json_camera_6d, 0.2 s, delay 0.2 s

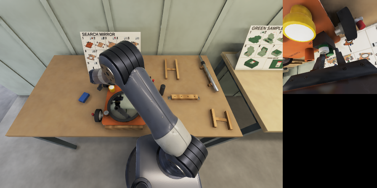R -188 -131 822, 18 -18 97, -97 -22 14, 35. Base. Head 0 57. Camera 716, 0 -54 -84
{"arm": {"position": [-0.188, -0.131, 0.822], "rotation": [-0.182, 0.959, 0.216, -0.966, -0.216, 0.142], "gripper": 0.035}, "base": [0.000, 0.000, 0.000], "head": [-0.001, 0.996]}

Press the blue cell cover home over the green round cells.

{"arm": {"position": [-0.223, -0.118, 0.779], "rotation": [-0.212, 0.972, 0.103, -0.964, -0.225, 0.144], "gripper": 0.042}, "base": [0.000, 0.000, 0.000], "head": [-0.001, 0.995]}
